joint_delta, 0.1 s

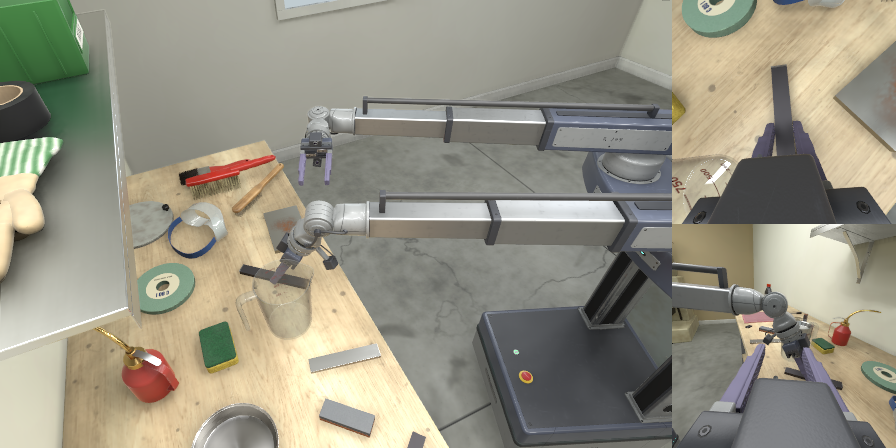R joints 11 222 226 83 -97 -91, 901 -93 191, 7 99 -13, 100 -7 0, 52. L joints -6 220 220 5 -59 -17, 1005 56 17, 50 -12 -86, -34 -94 -7, 25. Torso joints 634. Camera 848 714 801, 1 -73 -69, -100 4 -5

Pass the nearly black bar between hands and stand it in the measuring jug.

L500500500500500500475 T502
